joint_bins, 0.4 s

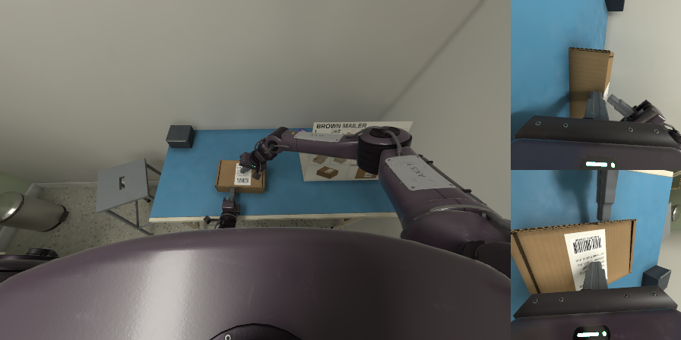R joints 65 17 -105 68 -36 3 142, 501 48 93, 5 50 -87, 4 86 50, 0. L joints -4 21 -69 73 62 0 -55, 413 97 61, 97 -6 -24, 24 -1 97, 0. Torso joints 906. Base. Camera 121 -1 798, 48 -1 -88, -2 -100 0

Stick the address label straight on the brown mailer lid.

124 123 128 122 130 128 126 10 128 128 128 128 128 128 128 7 128 128 128 128
